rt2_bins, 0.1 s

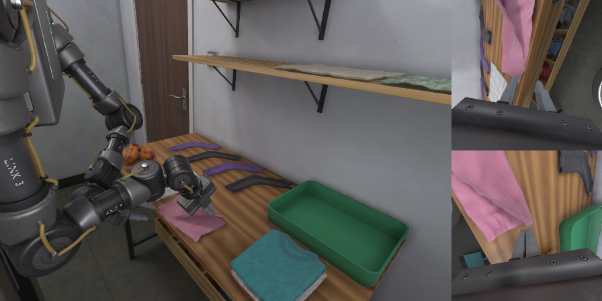R 467 -109 89, 52 11 -85, 83 18 53, 2. L 300 47 28, 77 16 -61, -60 -13 -79, 36. Base. Camera 183 -663 585, 47 78 -41, 87 -49 5

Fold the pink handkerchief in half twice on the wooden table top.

0 128 128 128 128 128 128 255 130 128 127 128 128 128 163 128 128 128
